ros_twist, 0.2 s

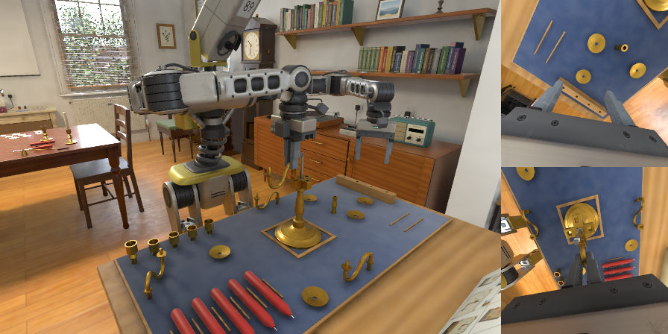R 423 25 1067, 0 1 -100, 100 5 0, 9. L 425 376 1013, 0 0 -100, -88 -48 0, 77. Base. Camera 941 -453 1316, -78 52 -35, 56 83 -1

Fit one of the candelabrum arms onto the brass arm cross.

right_twist: {linear: {x: 0.001, y: 0.001, z: -0.022}, angular: {x: 0.00, y: 0.00, z: 0.00}}
right_gripper: {position: 0.000}
left_twist: {linear: {x: 0.000, y: 0.000, z: 0.000}, angular: {x: 0.00, y: 0.00, z: 0.00}}
left_gripper: {position: 0.077}
cmd_vel: {linear: {x: 0.000, y: 0.000}, angular: {z: 0.00}}
